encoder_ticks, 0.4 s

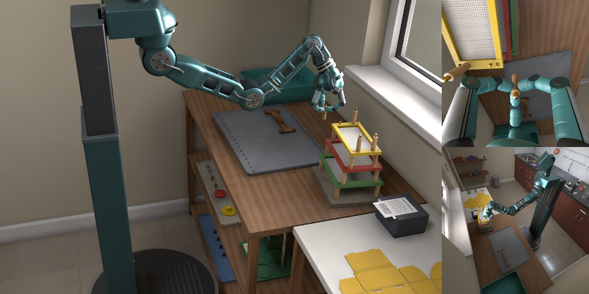R joints -1 55 80 -25 -101 -152, 642 -39 251, -1 0 -100, -77 64 1, 8, tips 0 -12 135, 12 7 136, -11 6 136. Torso joints 618. Base. Camera -92 -1473 1056, 21 83 -52, 97 -24 0
2040,2670,2959,1763,895,313,8,0,-12,135,12,7,136,-11,6,136,618,0,0,2048

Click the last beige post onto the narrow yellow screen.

2072,2779,2759,1766,983,351,5,0,5,121,-11,-7,112,12,-7,112,618,0,0,2048
